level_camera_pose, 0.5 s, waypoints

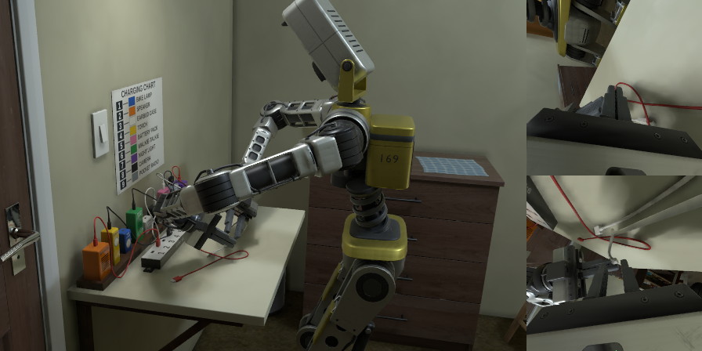R -70 604 1424, -12 55 -82, 79 56 26, 24. L -74 617 1380, 79 56 26, -54 83 -17, 1. Base. Camera 672, 1 29 96, 100 -3 0
R482651606488555418579556526024 L482654595579556526446583483001 B500500500

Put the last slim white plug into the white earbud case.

R482653604488555418579556526021 L482654595579556526446583483000
